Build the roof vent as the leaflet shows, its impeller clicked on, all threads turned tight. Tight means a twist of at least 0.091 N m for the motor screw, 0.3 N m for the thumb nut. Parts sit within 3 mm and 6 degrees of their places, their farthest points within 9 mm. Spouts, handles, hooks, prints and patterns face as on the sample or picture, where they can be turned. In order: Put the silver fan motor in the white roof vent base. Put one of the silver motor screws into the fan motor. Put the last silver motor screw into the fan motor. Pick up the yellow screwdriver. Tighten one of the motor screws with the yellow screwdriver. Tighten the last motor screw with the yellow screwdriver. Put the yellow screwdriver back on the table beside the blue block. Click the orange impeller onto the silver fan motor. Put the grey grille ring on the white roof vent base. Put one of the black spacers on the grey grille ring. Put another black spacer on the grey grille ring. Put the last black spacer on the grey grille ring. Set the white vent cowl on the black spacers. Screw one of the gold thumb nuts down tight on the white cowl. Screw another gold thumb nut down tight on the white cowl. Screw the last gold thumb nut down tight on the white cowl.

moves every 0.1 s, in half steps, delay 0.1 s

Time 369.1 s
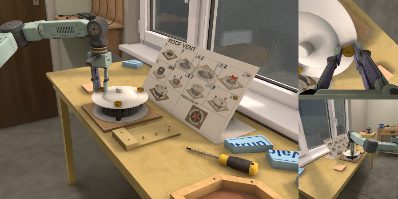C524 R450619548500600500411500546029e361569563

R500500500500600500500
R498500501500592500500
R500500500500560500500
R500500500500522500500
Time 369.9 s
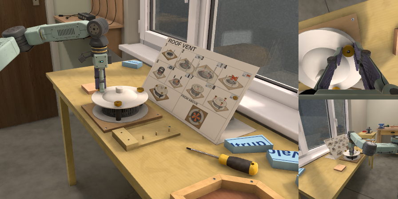C524 R450619548500600500472500596028e362574564

R498500501500550500500
hold
R500500500
hold
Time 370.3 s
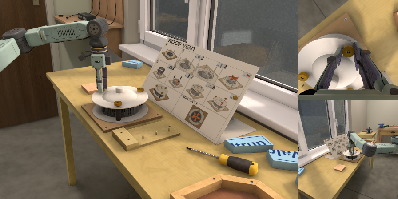C524 R450619548500600500503500600028e362576564

R500500500500500500511
hold
hold
hold
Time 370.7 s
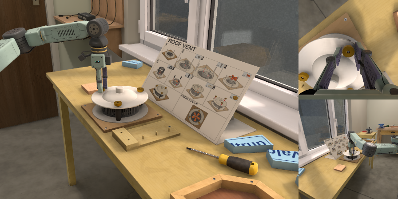C524 R450619548500600500503500600032e362576564

hold
hold
R500482500
R500462500
R494438496503492497500
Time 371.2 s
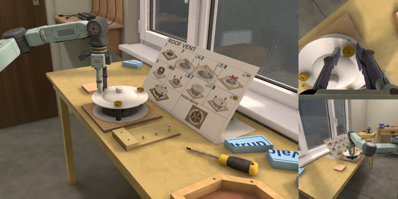C524 R450618548500600500503500600039e362575564

R488426489506480492500
R472426478509458482500
R459436469512440473500
R453444465512432467500
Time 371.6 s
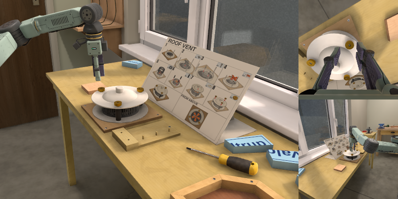C524 R447603546507600505487496599039e358567563

R458452467508436466500
R469468476504452473500
R480480483501468483500
R491490490499484492500
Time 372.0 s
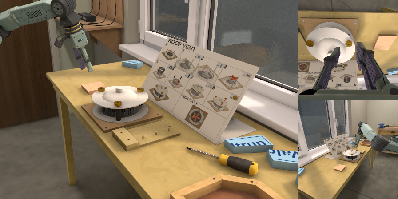C524 R438593539525595519444498583039e342560559

hold
hold
R501500502
hold
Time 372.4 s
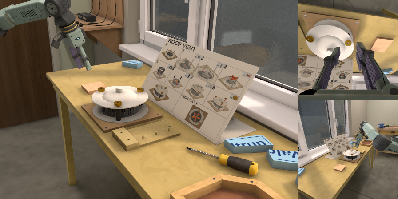C524 R436591538527594521438500579039e340559559

hold
hold
hold
hold
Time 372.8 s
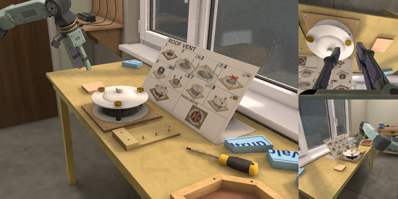C524 R437591538527594521438500579039e340559559

hold
hold
hold
hold
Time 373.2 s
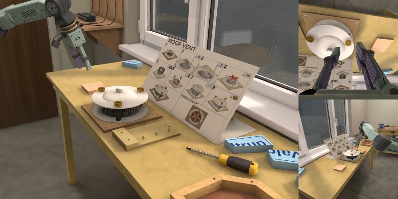C524 R437591538527594521438500579039e340559559

done
